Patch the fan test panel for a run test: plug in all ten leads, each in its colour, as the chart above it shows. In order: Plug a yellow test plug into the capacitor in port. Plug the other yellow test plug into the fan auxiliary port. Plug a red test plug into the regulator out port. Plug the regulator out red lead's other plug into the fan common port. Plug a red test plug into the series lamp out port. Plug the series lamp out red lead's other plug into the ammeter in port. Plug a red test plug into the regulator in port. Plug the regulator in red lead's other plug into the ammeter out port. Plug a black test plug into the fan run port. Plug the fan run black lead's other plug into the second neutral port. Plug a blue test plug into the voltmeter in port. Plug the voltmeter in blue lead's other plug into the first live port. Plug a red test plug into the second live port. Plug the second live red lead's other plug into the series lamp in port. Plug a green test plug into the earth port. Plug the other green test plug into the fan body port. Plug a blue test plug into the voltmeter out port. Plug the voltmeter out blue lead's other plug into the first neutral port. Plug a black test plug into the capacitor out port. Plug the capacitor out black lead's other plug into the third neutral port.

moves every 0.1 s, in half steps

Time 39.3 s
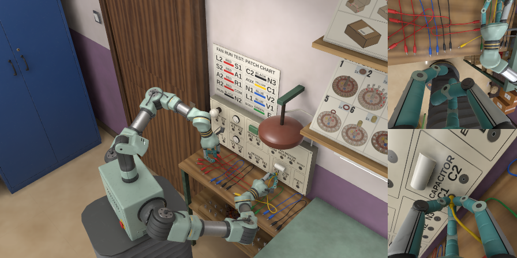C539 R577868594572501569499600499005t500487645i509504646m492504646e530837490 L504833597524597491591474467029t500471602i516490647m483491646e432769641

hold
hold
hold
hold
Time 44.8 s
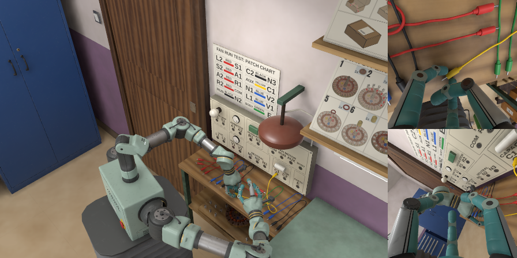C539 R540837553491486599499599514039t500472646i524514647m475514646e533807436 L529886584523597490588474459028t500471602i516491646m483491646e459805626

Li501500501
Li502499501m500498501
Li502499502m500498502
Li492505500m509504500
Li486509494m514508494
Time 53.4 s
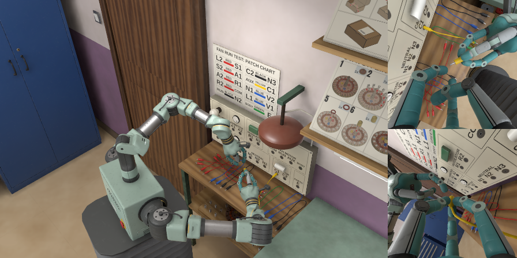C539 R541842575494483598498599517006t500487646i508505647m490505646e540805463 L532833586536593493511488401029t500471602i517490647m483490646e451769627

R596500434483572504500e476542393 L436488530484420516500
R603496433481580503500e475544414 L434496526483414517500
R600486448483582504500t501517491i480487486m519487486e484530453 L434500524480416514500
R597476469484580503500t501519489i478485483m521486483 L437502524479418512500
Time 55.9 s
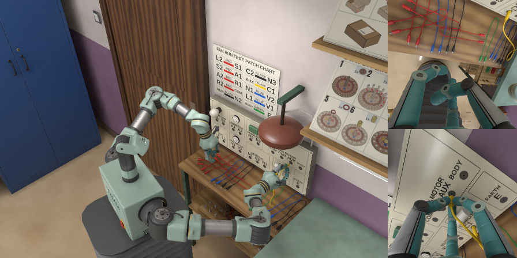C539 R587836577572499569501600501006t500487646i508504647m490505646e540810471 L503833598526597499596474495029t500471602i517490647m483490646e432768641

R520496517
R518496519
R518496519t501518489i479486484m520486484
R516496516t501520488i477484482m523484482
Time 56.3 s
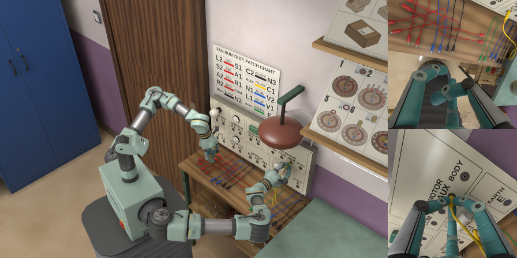C539 R589836579573499569501600501006t500487646i508504646m490505646e540810474 L503833597526597499596474495029t500471602i517490647m483490646e432768641

R514496514t501522486i475483479m525483479
Rt501522487m525484480
Rt501522487
Ri473485478m526486480
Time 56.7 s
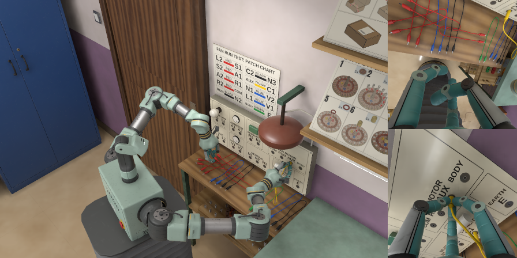C539 R590836580573499569501600501005t500487645i508504646m490505645e540810475 L503833597526597499596474495029t500471602i517490647m483490646e432768641

hold
hold
hold
R501496504
R497496500
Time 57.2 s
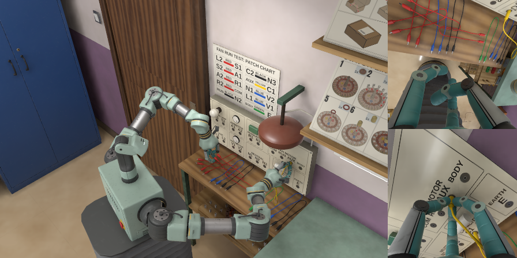C539 R590836580573499569501600501005t500488645i507504646m490505645e540810475 L503833597526597499596474495029t500471602i517490647m483490646e432768641

R495496497
R492496496
hold
hold
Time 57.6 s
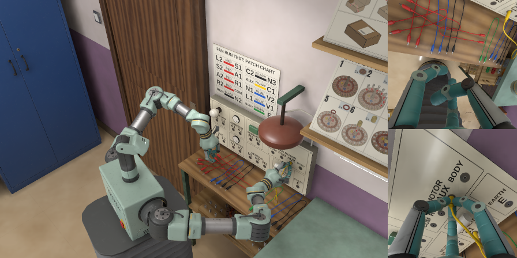C539 R590836580573499569501600501005t500487645i507504646m490505645e540810474 L503833598526597499596474495029t500471602i517490647m483490646e432768641

Rt500516491i479487484m520488486
hold
Rt500518490i476486482m523487483
Rt500521488i474484478m525485480
Rt500517491i478487484m521488485 L496500501
Rt500506497i492495495m507496496 L488508510500494500500
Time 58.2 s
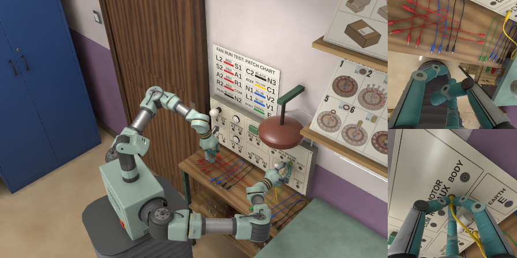C539 R590836580573499569501600501006t500487646i508504646m490505646e540810474 L503833598526597499596474495029t500471602i517490647m483490646e432767641

R496496498t500499500i501500500m499500500 L475522523500488500500
Rt500498500i502501500m498501500 L453546547500474500500
R497498500t500497500i502501500m498501500 L434570571500464500500
R498498501t500496499i503502499m497502499 L416588590499454498500
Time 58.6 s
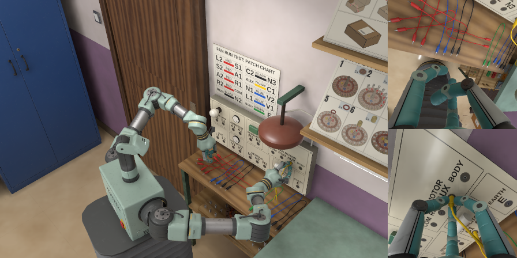C539 R590836579573499569501600501011t500484646i510506647m488507646e540810474 L498838603526597501596474504029t500471602i517490647m483490646e427771644

R497498500t500488500i513508500m489506500 L407602601499448498500
R493496495i513508500m489507501 L405608605500444500500
R484494487t500493501 L410614601500444500500e416570536
R467492470 L429622587500444500500
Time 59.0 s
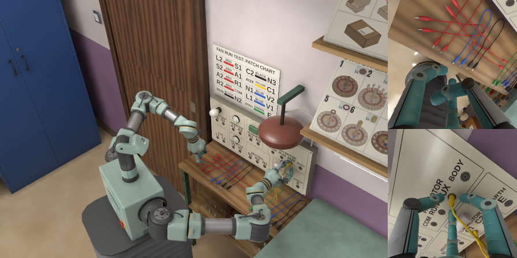C539 R589836579573499569501600501036t500473646i522513646m478513647e540810473 L485854619525597508592474530029t500471602i517490647m483490646e413781652

R450488453502500499500i502501500m498501500 L452626571500446500500
R422484435506496498500t500499500e496504433 L478618549500454500500
R399480422512490495500e492508418 L494598531500464500500
R374480420519478492500 L503564516502478499500
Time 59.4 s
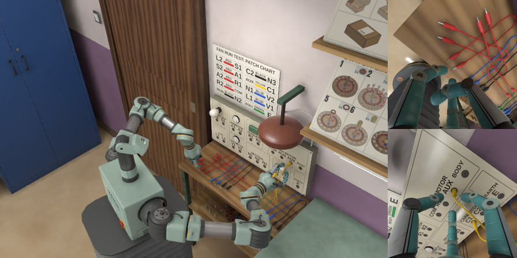C539 R580834572572497570501600502039t500472646i524514647m476514647e539810464 L479872628522597513581474552029t500471602i517490647m483490646e409792654

R354482424524464488500 L502534506
R338488442527450485500 L501514502502494499500
R329492463523438484500e477526423
R325496489516426484500e485508447 L499500498
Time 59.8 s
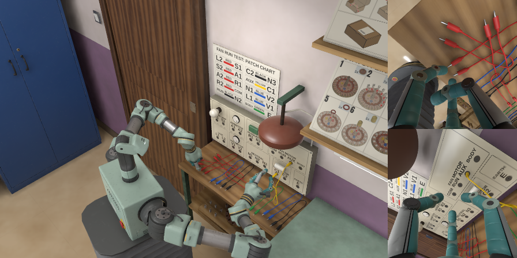C539 R558832562556484582506599515040t500472646i524514647m476514647e536815450 L480877629522596515578473556029t500471602i517490647m483490646e410795654

R324496511508418488500e494490474
R327498527500414490500e502478493
R337498532492414494500e509464511
R365500529487424497500
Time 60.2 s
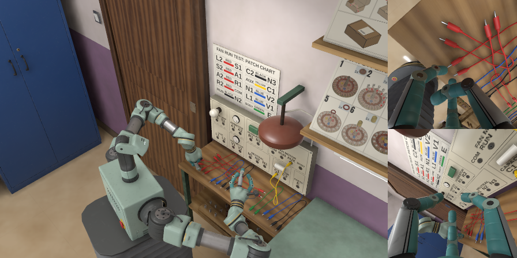C539 R531831565518479596504598520040t500472646i524514647m476514647e536813446 L480877629522596515578474557029t500471602i517490647m483490646e410795654

R397500523484440500500
R436502514487460500500
hold
hold
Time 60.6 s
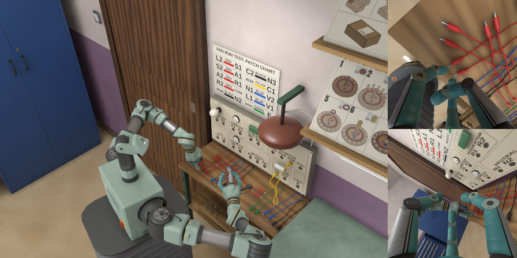C539 R518832568492486599499599514040t500472646i524514647m476514647e537808449 L480877629522596515578473557029t500471602i517490647m483490646e410795654

hold
hold
hold
hold
hold
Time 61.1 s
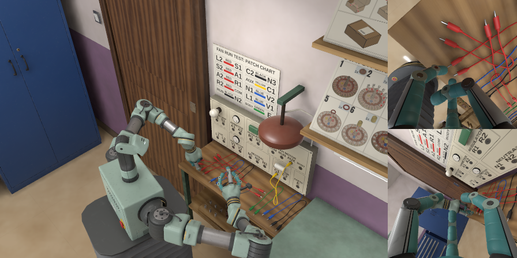C539 R518832568491486599499599514040t500472646i524514647m476514647e537808449 L480877629522596515578474557029t500471602i517490647m483490646e410795654

R499496498
L500498497
hold
hold
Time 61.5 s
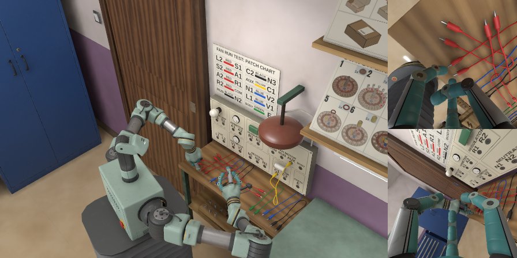C539 R518832568491486599499599514040t500472646i524514647m476514647e537807449 L480877629522596515578474557029t500471602i517490647m483490646e410795654

R497498497
hold
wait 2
L503504503
L506512508501502502500
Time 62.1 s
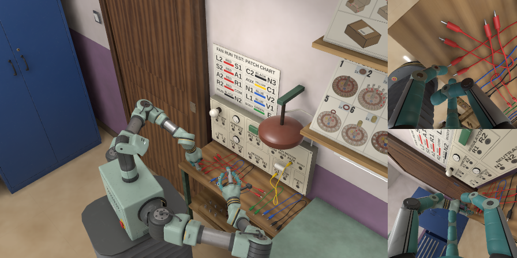C539 R518832568491486599499599514040t500472646i524514647m476514647e537807448 L480877629522596515578473557029t500471602i517490647m483490646e411795653

L513524515
L519534520501504502500
L519540520
L517540517
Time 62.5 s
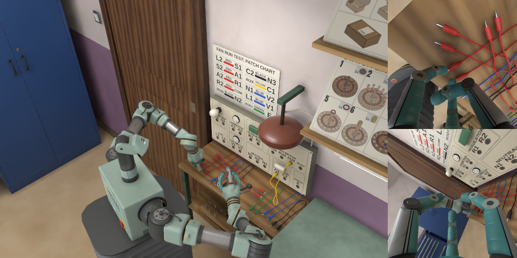C539 R518832568491486599499599514040t500472646i524514647m476514647e537807448 L483882632521597515579474555029t500471602i517490647m483490646e413797653

L512532511
L507522505
hold
L500504500500500500500
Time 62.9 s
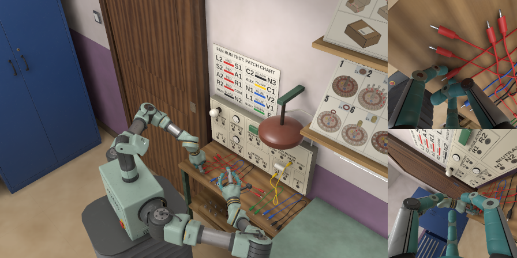C539 R518832568491486599499599514040t500472646i524514647m476514647e537807448 L484886633521597515579474555028t500471602i516491646m484490646e414800653

hold
Lm500500501
Li500499501m500500502
hold
Li492504500m508505500
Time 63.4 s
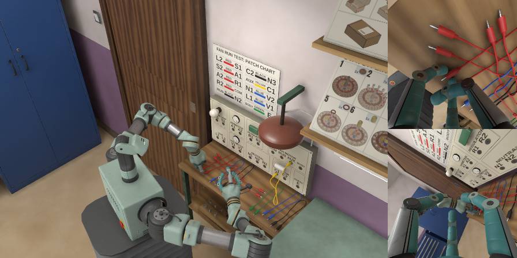C539 R518832568491486599499599514040t500472646i524514647m476514647e537807448 L484886633521597515579474555028t500471602i517491647m485491647e414800653

Li483509490m517510490
Li485508491m515508491
Li490503493m511503493
Li491500496m510499496
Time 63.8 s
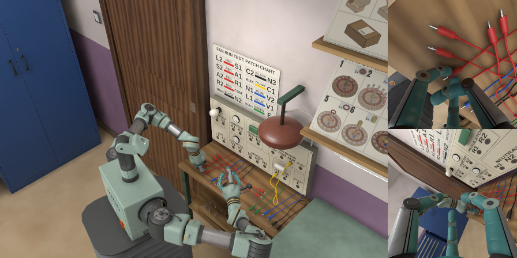C539 R518832568491486599499599514040t500472646i524514647m476514647e537808448 L485887633521597515579474555018t500471602i512497644m489498644e414800653

hold
Lt500500499m509499496
hold
hold
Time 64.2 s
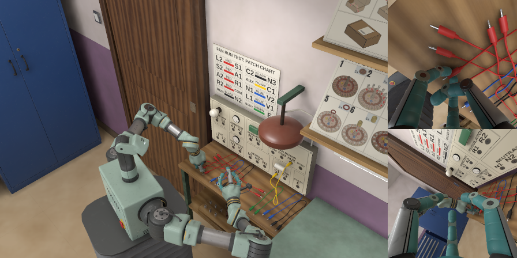C539 R518832568491486599499599514040t500472646i524514647m476514647e537807448 L484887633521597515579474555019t500471601i512496644m489497644e414800653

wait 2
L499490498
L497480497500502500500
L499462496500508503500
R498496501 L500446490499518506500
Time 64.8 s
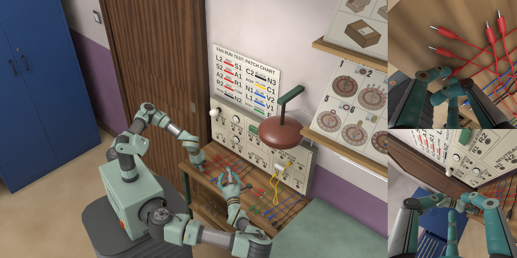C539 R518832568491486599499599514040t500472646i524514647m476514647e537807448 L484885633521597515580474554019t500471601i512496644m489497644e414799653

R498496504 L504440483500538510500e516450494
R498496507 L507444474502558514500e522450492
R496496508 L510454465501576517500e534448488
R496496508 L511462460503588519500e540458485
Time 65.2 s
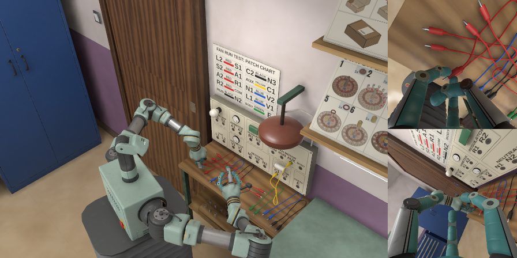C539 R518832569491486599499599514040t500472646i524514647m476514647e537808449 L485877630518598511592479534019t500471601i512496644m489497644e416792652

R498496510 L511466457503594516500e537460485
R498496510 L510466455505598512500
R498496510 L504466455507598505500
R496496508 L503464456507598499500
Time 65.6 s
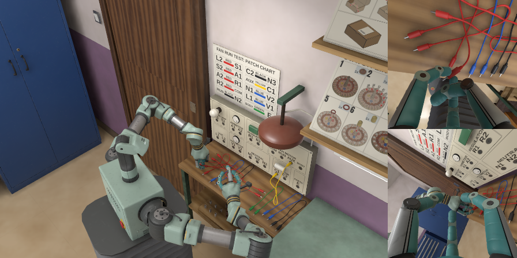C539 R518831570491486599499599514040t500472646i524514647m476514647e538808451 L487872624515599504598486486019t500471601i512496644m489497644e420786650

R495494509 L500460456509598492500
R496496511 L498460457511598485500
R496496511 L497458456513598481500
R496496511 L498458457516598479500
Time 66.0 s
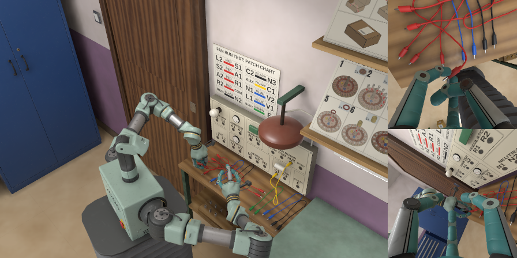C539 R517831572491486599499599514040t500472646i524514647m476514647e538808452 L487867617521598501578483440019t500472601i512496644m489497644e419782650

R496496511 L503454456519596479500
R498496510 L509450454521592478500e496464493
R498496510 L529436450520580481500
R498496510 L549422444517568483500
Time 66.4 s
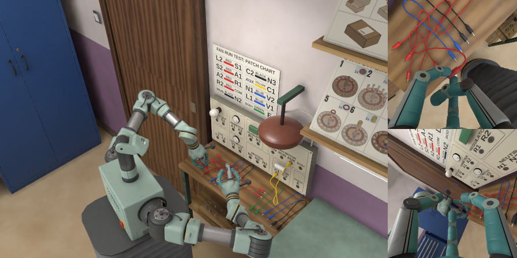C539 R517831573491486599499599514040t500472646i524514647m476514647e538808454 L489860611532595498540485409019t500471601i512496644m489497644e417777649

R496496511 L578404438513556487500
R497496513 L597392432508546491500
R495502519 L607388432505540493500
R495508528 L603392436503534495500
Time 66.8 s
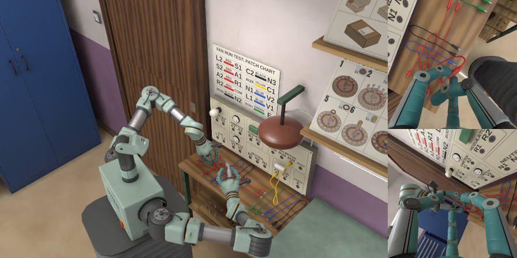C539 R517831576491486599499599514040t500472646i524514647m476514647e539808456 L502846602536593494513489402019t500471601i512496644m489497644e426768643

R493520542e505518553 L583410447502528496500
R492528553e505522563 L561434460502520496500
R491528552e504520561 L535458476
R492524543
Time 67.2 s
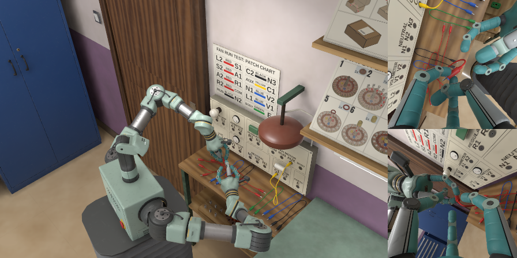C539 R516835582490486599499599514040t500472646i524514647m476514647e539811464 L514834595536593491501490401019t500471601i512496644m489497644e434763637

R495514528
hold
hold
hold
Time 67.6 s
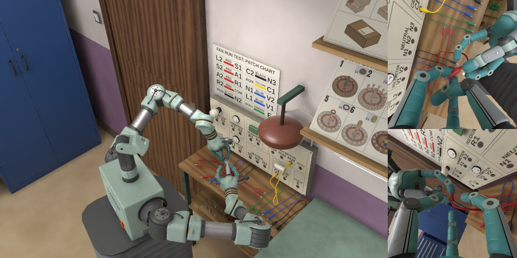C539 R516837586491486599499599514040t500472646i524514647m476514647e539813467 L514833594537592490500490401019t500471601i512496644m489497644e435762637

hold
hold
hold
hold
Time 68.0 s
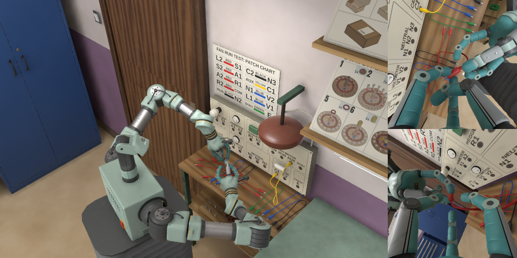C539 R516837586491486599499599514040t500472646i524514647m476514647e539813468 L514833594537592490500490401019t500471601i512496644m489497644e435762637

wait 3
L499498498
R497496500t500505500i496497500m505497500
R495494504499500496500
R496492508496500493500t500505500i496498500m505497500
R496490517494500487500t500505500i496498500m505497500
